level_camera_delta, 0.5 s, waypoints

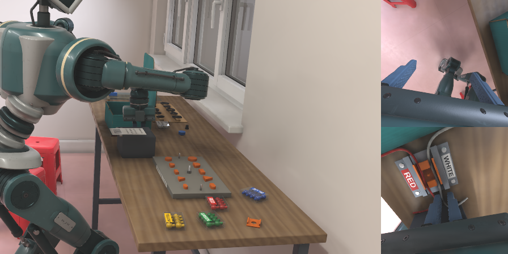R -136 564 1823, 6 100 -4, 98 -5 17, 14. L -463 419 2049, -1 100 0, 90 1 -44, 110. Base. Camera 584, 2 27 96, 100 -9 0

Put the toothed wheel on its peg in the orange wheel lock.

R499421493512496508530 B500500500
